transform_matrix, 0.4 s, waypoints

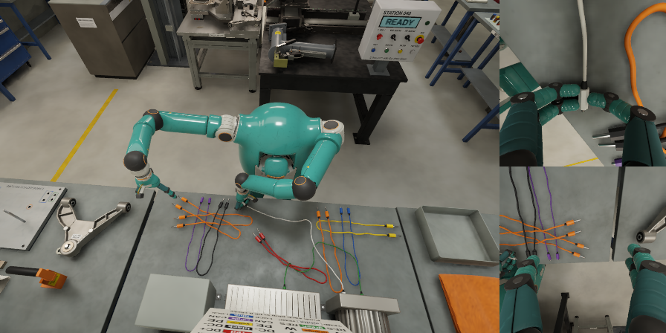R 343 -502 1083, -1 0 -100, 0 -100 0, 126, tips 0 -75 146, 12 74 147, -12 74 147. L 220 -152 818, -2 -1 -100, 86 -51 -1, 8, tips 0 14 128, 12 -11 129, -12 -11 130. Base. Camera 825 -68 1972, -60 -5 -80, -8 100 0
right matrix: 1.000 0.001 -0.009 0.343 0.000 -1.000 -0.004 -0.502 -0.009 0.004 -1.000 1.083; gripper: 0.126; thumb: 0.000 -0.075 0.146; index: 0.012 0.074 0.147; middle: -0.012 0.074 0.147
left matrix: 0.512 0.859 -0.015 0.220 0.859 -0.512 -0.011 -0.152 -0.017 -0.007 -1.000 0.818; gripper: 0.008; thumb: 0.000 0.014 0.128; index: 0.012 -0.011 0.129; middle: -0.012 -0.011 0.130
base: 0.000 0.000 0.000

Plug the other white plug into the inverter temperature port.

right matrix: 1.000 0.001 -0.010 0.343 0.001 -1.000 -0.004 -0.502 -0.010 0.004 -1.000 1.083
left matrix: 0.512 0.859 -0.015 0.222 0.859 -0.512 -0.011 -0.152 -0.017 -0.007 -1.000 0.827; gripper: 0.000; thumb: 0.000 0.007 0.125; index: 0.012 -0.005 0.127; middle: -0.012 -0.004 0.127
